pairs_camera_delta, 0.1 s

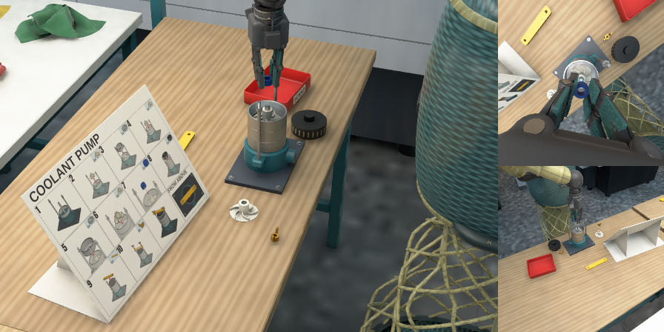R 41 -203 1718, -1 79 61, 98 -12 17, 21. Camera 1131, 0 -79 -61

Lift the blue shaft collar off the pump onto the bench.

position x=-9 y=-31 z=+16 rotation rx=+0.1 ry=+0.1 rz=-0.1 grip=-21
